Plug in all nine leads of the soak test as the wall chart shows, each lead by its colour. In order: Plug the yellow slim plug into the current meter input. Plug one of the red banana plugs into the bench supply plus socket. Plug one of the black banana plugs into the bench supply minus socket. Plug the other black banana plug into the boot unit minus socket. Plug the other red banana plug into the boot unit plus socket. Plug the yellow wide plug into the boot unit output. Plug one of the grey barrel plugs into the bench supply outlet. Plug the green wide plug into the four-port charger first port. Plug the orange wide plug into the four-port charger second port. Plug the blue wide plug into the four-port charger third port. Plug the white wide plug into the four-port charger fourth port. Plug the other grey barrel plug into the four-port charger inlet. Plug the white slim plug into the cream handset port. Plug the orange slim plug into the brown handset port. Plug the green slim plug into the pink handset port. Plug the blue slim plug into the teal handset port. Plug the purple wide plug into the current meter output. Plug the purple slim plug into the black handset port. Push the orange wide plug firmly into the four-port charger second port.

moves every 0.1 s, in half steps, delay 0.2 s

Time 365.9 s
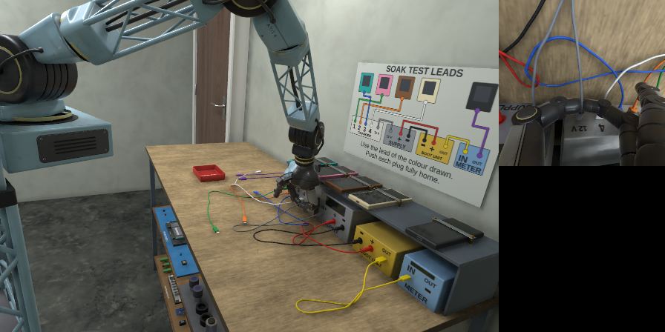C519 R553616491509597524450484585000t500488657i530600674m500509660r470597675e498466411

Ri500499500
Ri500498501
R513500507
R510500505
R508500503
R506502502
R506504502
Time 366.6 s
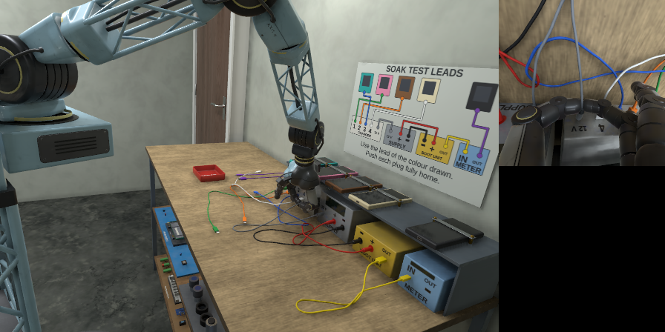C519 R552616491509597524450484585000t500488657i530595677m500509660r470596676e498465411

R504506502
R504508502
hold
R506506504
hold
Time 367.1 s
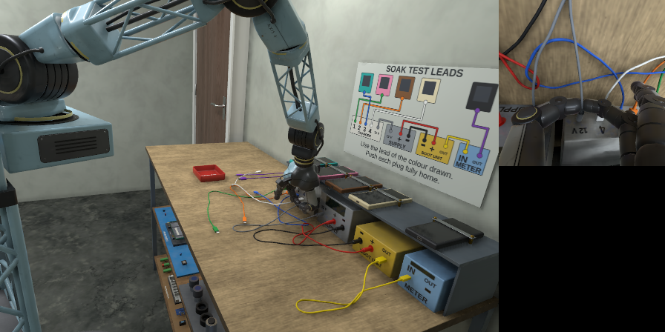C519 R552617490509597524450484585000t500488657i530595677m500509660r470595676e498466410

hold
R504504504i500500499m500488494r500499500
R504506504t500503498i500509495m500493496r500506497
Rt500496500i500522487m500502498r500520489
Rt500492501i500522487m500508500r500520488
R500502506498500498500t500491502i500516489m500510501r500518489
